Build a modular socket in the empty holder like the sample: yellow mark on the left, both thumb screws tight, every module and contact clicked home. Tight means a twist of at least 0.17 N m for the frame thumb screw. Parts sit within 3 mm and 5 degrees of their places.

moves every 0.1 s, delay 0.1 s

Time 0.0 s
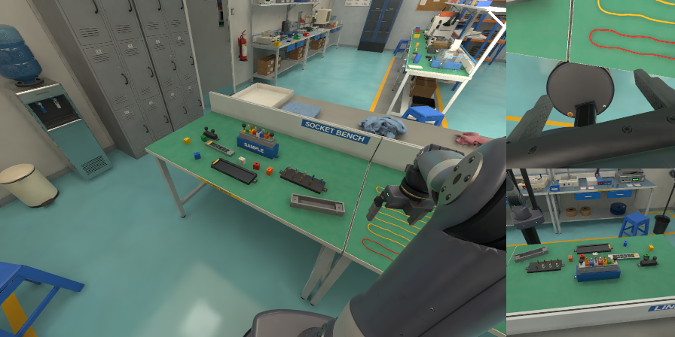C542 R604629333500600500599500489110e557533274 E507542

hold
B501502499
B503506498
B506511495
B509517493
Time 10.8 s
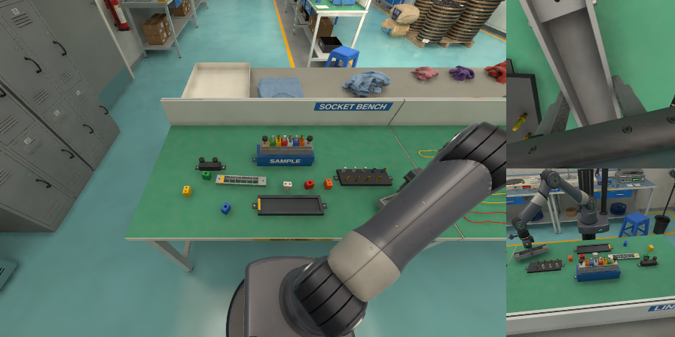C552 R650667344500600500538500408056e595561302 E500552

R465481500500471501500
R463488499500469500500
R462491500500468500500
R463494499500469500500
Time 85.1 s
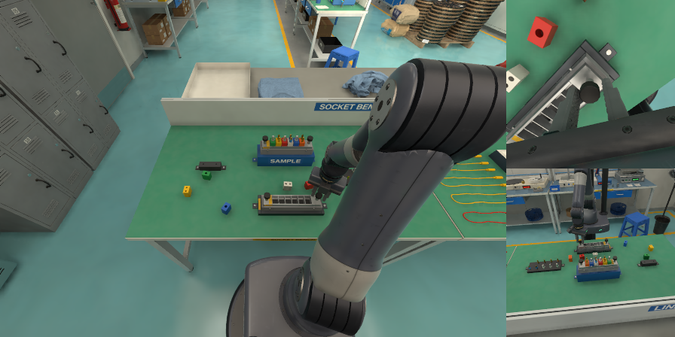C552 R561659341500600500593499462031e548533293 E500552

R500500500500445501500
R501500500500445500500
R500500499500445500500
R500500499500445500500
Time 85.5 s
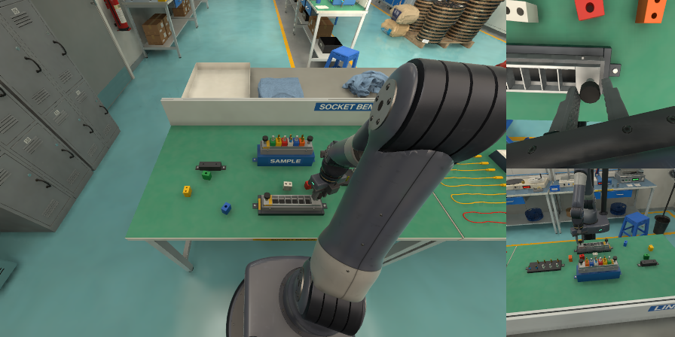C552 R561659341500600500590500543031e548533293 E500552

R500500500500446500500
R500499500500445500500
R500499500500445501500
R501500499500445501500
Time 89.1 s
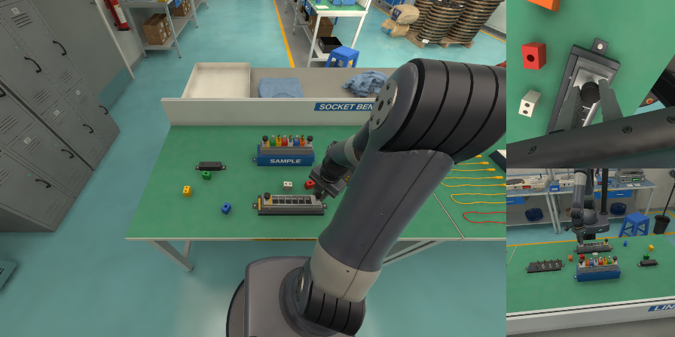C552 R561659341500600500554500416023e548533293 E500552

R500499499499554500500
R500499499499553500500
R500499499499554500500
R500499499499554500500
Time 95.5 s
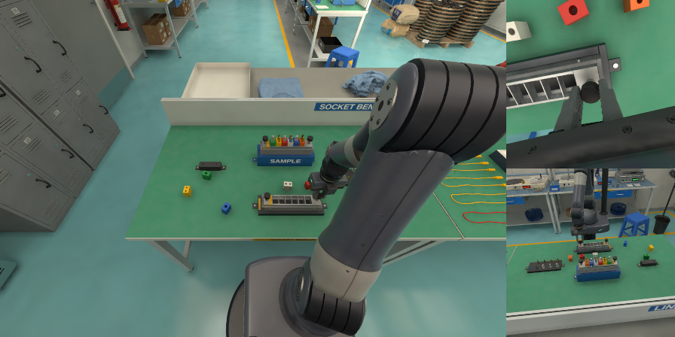C552 R561659341500600500600500500023e548533293 E500552

R500499499499554500500
R500499499499554500500
R500499499500553500500
R500499499500554499500
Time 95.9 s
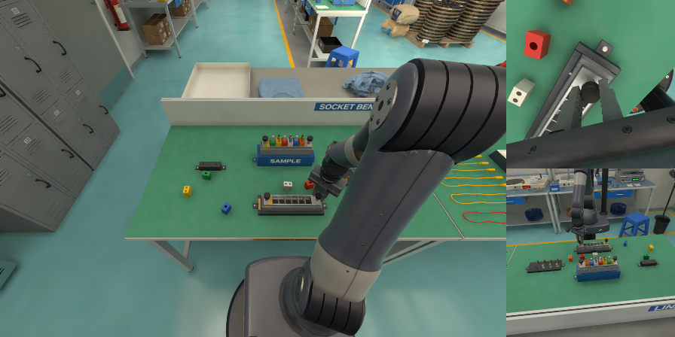C552 R561659341500600500569500428023e548533293 E500552

R500499499499554500500
R500499499499554500500
R500499499499553500500
R500499499500554500500
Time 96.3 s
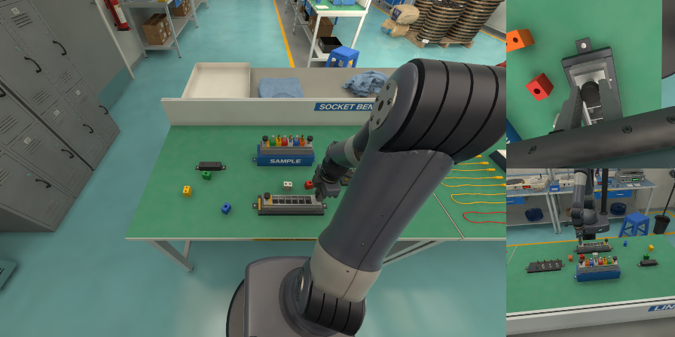C552 R561659341500600500496500400023e548533293 E500552

R500499499499554500500
R500499499499553500500
R500499499499554500500
R500499499499550500500
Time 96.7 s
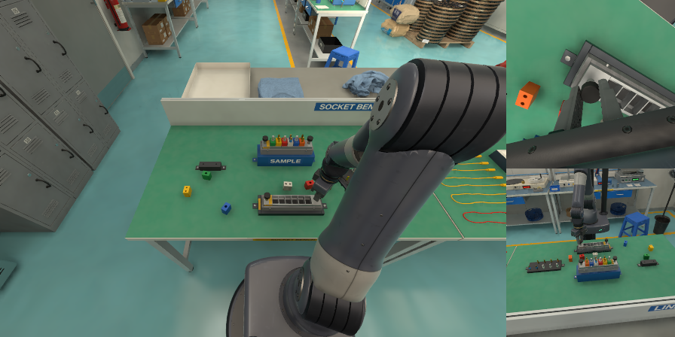C552 R561659341500600500425500434023e548533293 E500552

R500499499499531500500
hold
R500499500500502500500
hold
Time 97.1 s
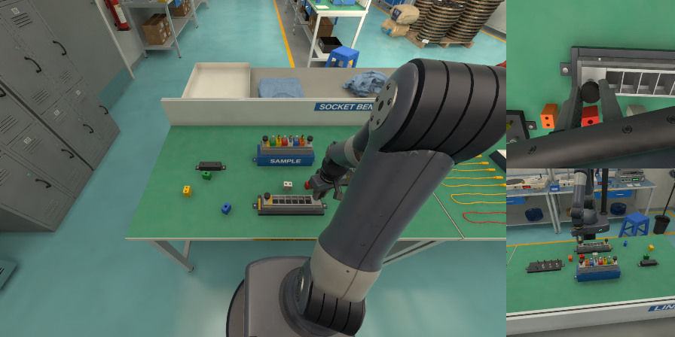C552 R561659341500600500406500467023e548533293 E500552

hold
R500499500500500500510
R500499499500500500508
hold
hold
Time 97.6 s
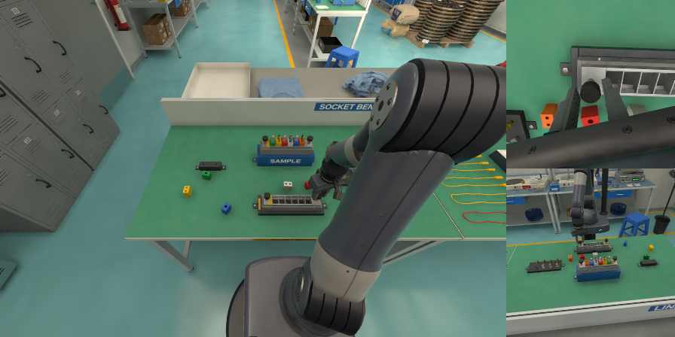C552 R561659341500600500406500467031e548533293 E500552

R501500500500496500500
R501500500500477500500
R500500500500456500500
R500500499500446500500
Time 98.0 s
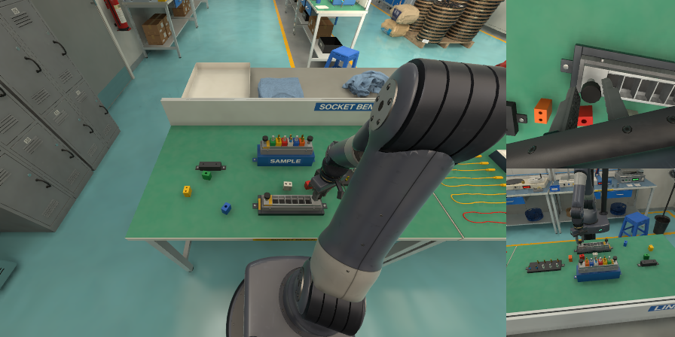C552 R561659341500600500416500446031e548533293 E500552

R500499499500444500500
R500499500500444500500
R500500500500444501500
R500500499500445501500
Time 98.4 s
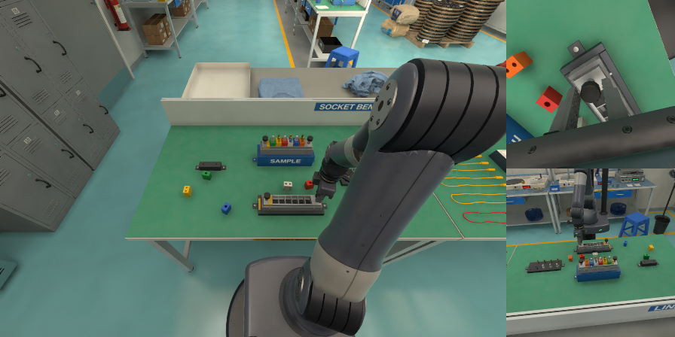C552 R561659341500600500484500401031e548533293 E500552

R501500499500444500500
R500499500500444500500
R500500500500444500500
R500500499500445500500
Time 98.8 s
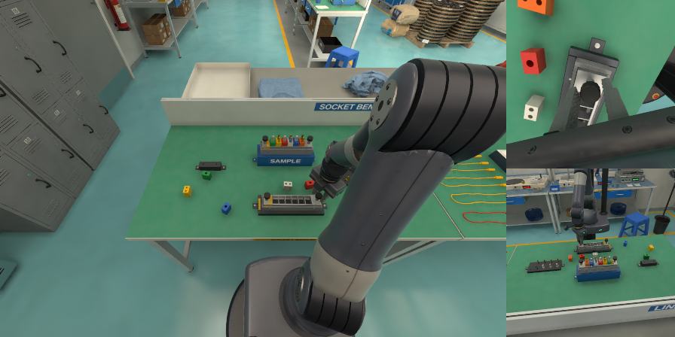C552 R561659341500600500563500422031e548533293 E500552

R500500499500444500500
R500499500500445500500
R500499500500444500500
R501500500500443500500
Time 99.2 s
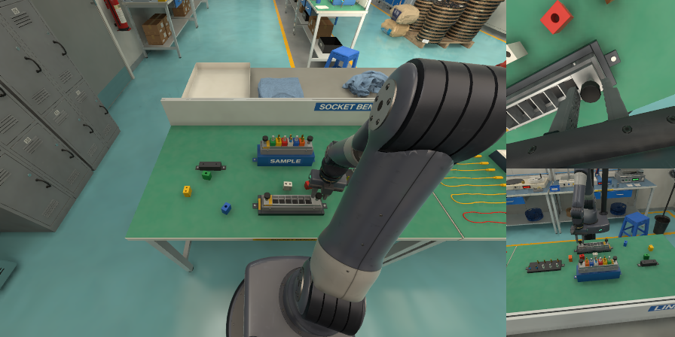C552 R561659341500600500600500494031e548533293 E500552

R501500499500444501500
R500500499500444501500
R500499500500444500500
R500499500500445500500
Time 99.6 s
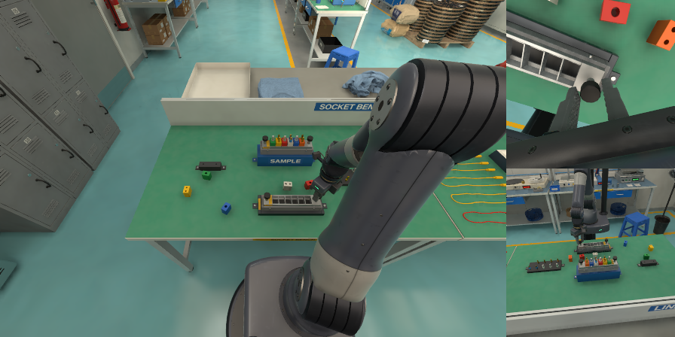C552 R561659341500600500571500570031e548533293 E500552

R500500500500445500500
R500500499501444500500
R500500499501443500500
R501499500500444500500
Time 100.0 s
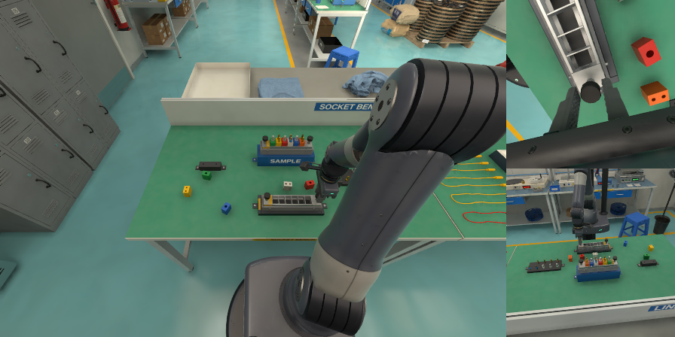C552 R561659341500600500496500600031e548533293 E500552

R501500500500446500500
R500500500500456500500
R500500499500468500500
R500499499500482500500
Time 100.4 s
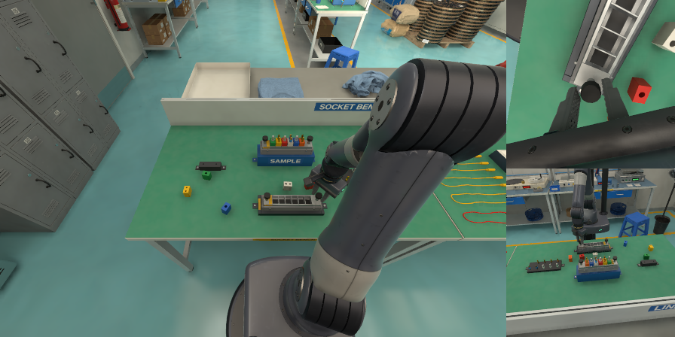C552 R561659341500600500431500572031e548533293 E500552

hold
hold
R500500500500500500484
hold
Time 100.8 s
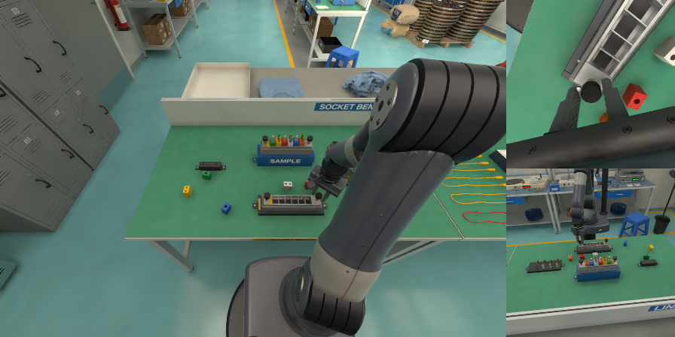C552 R561659341500600500424500565031e548533293 E500552

hold
hold
R500500500500504500500
R500500500500523500500
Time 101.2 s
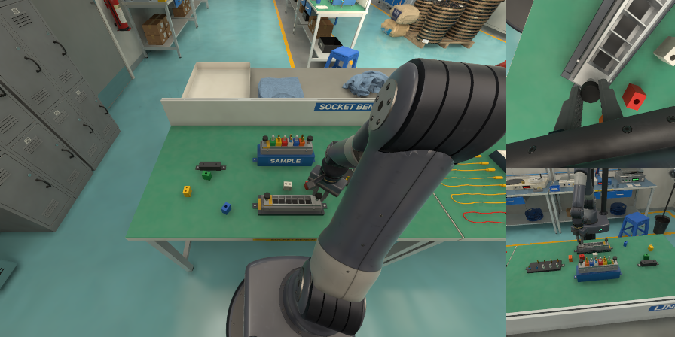C552 R561659341500600500424500565023e548533293 E500552

R500500500500543500500
R501500500500552500500
R501500499500553500500
R501500499500554500500
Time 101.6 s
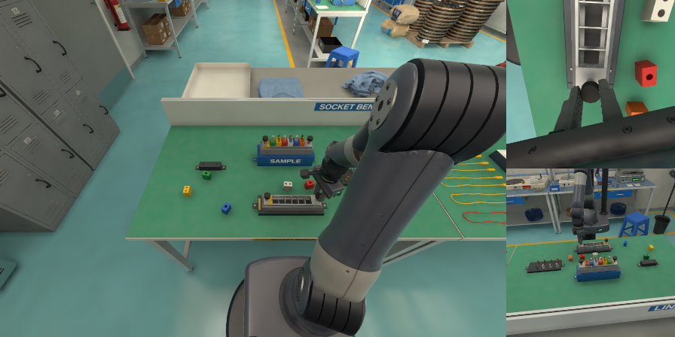C552 R561659341500600500476500597023e548533293 E500552

R501500499500553500500
R500500499500554500500
R500500499500555500500
R500500499500553500500
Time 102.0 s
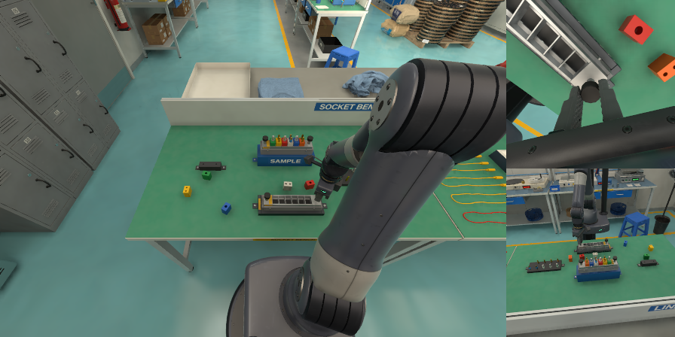C552 R561659341500600500554500584023e548533293 E500552

R501500499500553500500
R501500499500554500500
R501500499499554500500
R500500499499554500500
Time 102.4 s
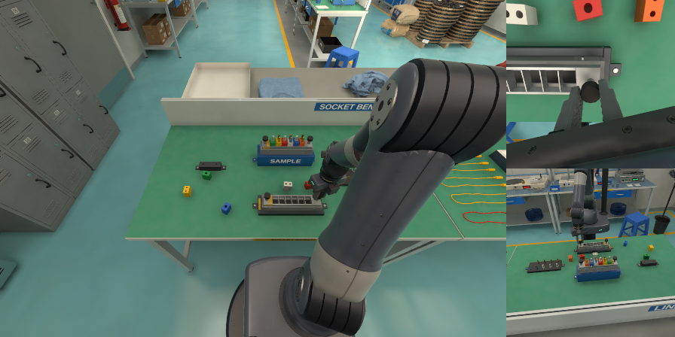C552 R561659341500600500598500520023e548533293 E500552

R500500499499554500500
R500500499500554500500
R500500499500554500500
R500499499499554500500
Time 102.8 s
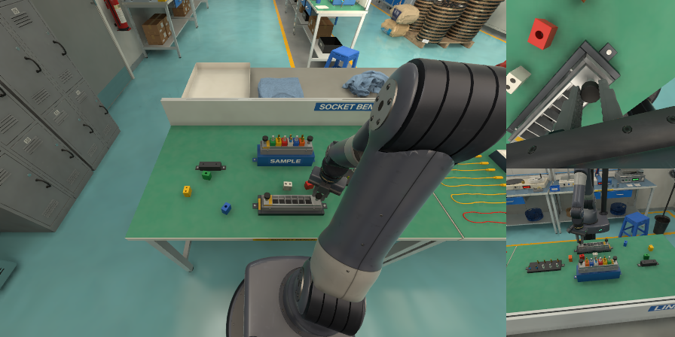C552 R561659341500600500582500443023e548533293 E500552

R500499499499555500500
R500499499499553500500
R500499499499553500500
R500499499499554500500
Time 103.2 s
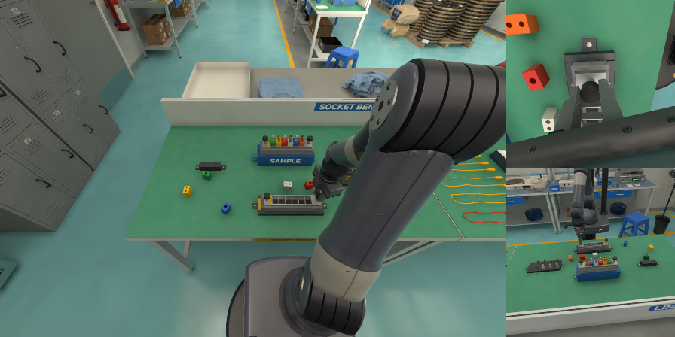C552 R561659341500600500517500401023e548533293 E500552

R500499499499554500500
R500499499499553500500
R500499499499554500500
R500499499499553500500
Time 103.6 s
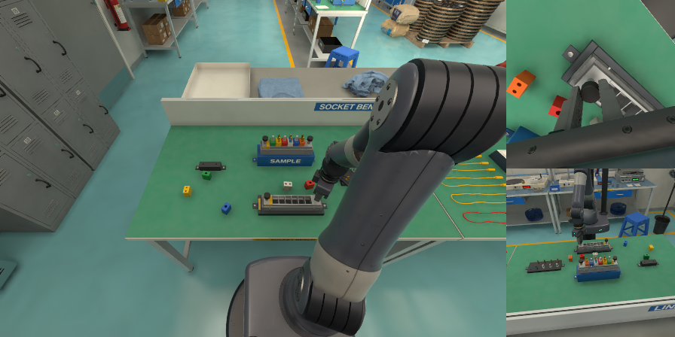C552 R561659341500600500439500420023e548533293 E500552

R500499499499549500500
R500499499500531500500
R500499499500512500500
hold
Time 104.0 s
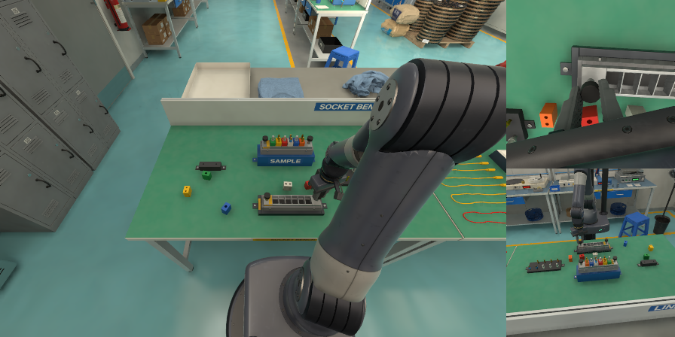C552 R561659341500600501406500466023e548533293 E500552

hold
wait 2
R500499500500500500510
R500499500500500500508
hold
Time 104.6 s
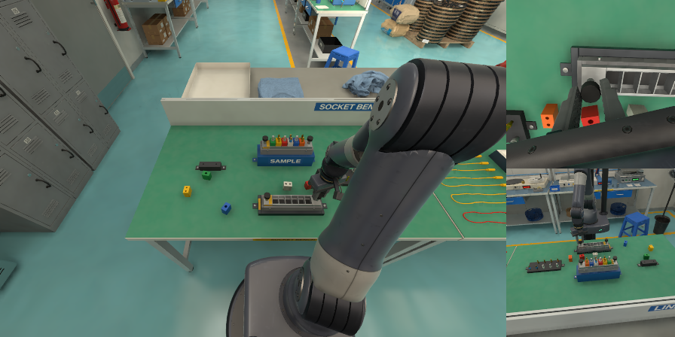C552 R561659341500600500406500467031e548533293 E500552

hold
R501500499500487500500
R501500499500465500500
R500500499500451500500
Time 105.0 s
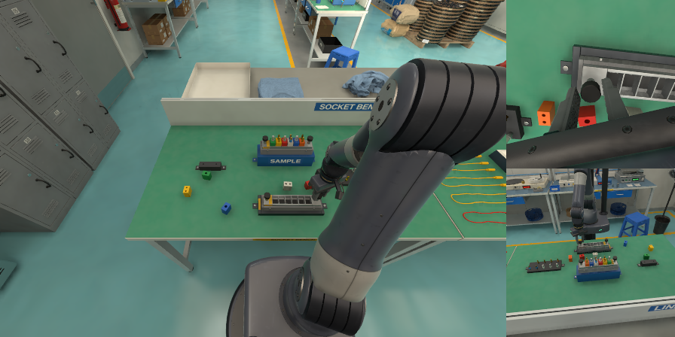C552 R561659341500600500412500453031e548533293 E500552

R500500500500447500500
R500500500500445500500
R500499500500445500500
R500499499500445501500
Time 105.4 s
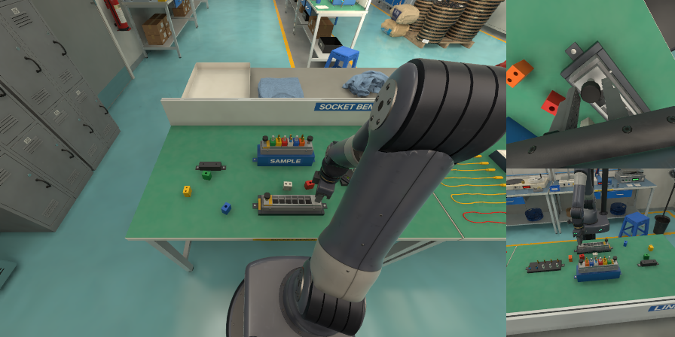C552 R561659341500600500473500404031e548533293 E500552

R500500499500446501500
R500500500500445500500
R500500500500445500500
R500499499500446500500
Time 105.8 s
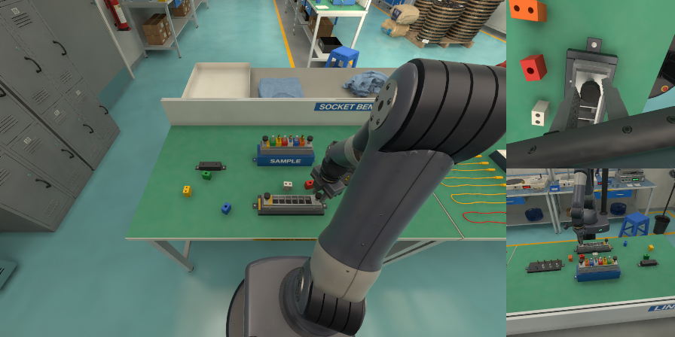C552 R561659341500600500552500415031e548533293 E500552

R501500499500446500500
R501500500500445500500
R500500500500444500500
R500499499500445500500
